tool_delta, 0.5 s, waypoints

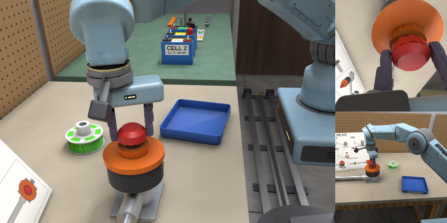R -92 275 458, 1 100 -1, 98 0 21, 47. Camera 426, -2 46 89, 100 3 0

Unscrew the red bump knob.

R480513500500500374490
